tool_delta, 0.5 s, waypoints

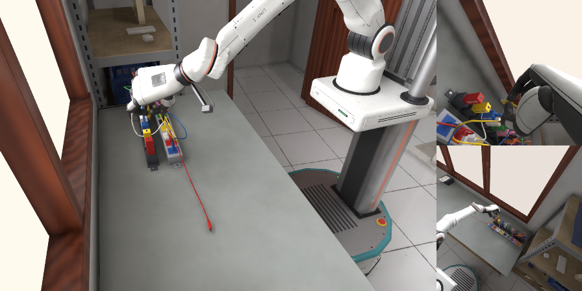R -217 470 786, -31 80 51, -93 -15 -33, 0, tips 25 54 154, 26 77 156, 10 64 89, -14 61 79, -31 59 72. Base. Camera 651, 0 61 80, 100 0 0

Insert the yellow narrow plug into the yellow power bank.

R503504571507488500501t503518490i504483489m500500500r500500499l501500500 B500500500
